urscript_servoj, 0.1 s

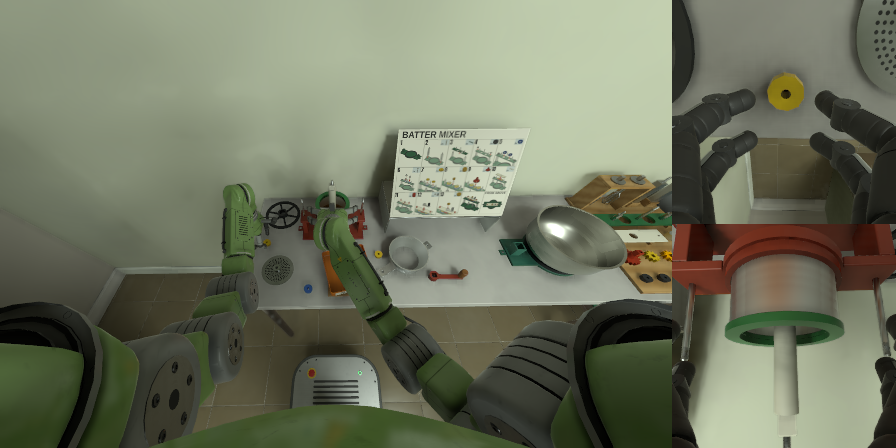R joints -33 -17 53 74 131 79 101, 590 10 189, 77 1 -64, -1 100 0, 126, tips 19 -82 142, 18 82 142, -18 82 142, -18 -82 142. L joints 11 23 12 62 139 120 128, 574 297 40, 0 0 -100, -100 -1 0, 43, tips 19 30 147, 18 -29 147, -18 -29 147, -18 30 147. Torso joints 832. Base. Head 0 55. Camera 106 1 809, 58 0 -82, 0 -100 0
servoj([-0.5753, -0.2999, 0.9218, 1.2951, 2.2868, 1.3824, 1.7611]) # right
rq_move(0) # right
set_thumb([0.019, -0.082, 0.142]) # right
set_index([0.018, 0.082, 0.142]) # right
set_middle([-0.018, 0.082, 0.142]) # right
set_ring([-0.018, -0.082, 0.142]) # right
servoj([0.1981, 0.4062, 0.2151, 1.0825, 2.4260, 2.0972, 2.2375]) # left
rq_move(167) # left
set_thumb([0.019, 0.030, 0.147]) # left
set_index([0.018, -0.029, 0.147]) # left
set_middle([-0.018, -0.029, 0.147]) # left
set_ring([-0.018, 0.030, 0.147]) # left
set_torso([0.832])
set_base([0.000, 0.000, 0.0000])
set_head([-0.0049, 0.9549])

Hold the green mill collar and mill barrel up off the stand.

servoj([-0.5469, -0.2274, 0.8606, 1.2277, 2.3228, 1.3044, 1.7890]) # right
set_ring([-0.018, 0.030, 0.146]) # left
set_base([0.000, 0.000, 0.0001])
set_head([-0.0035, 0.9550])
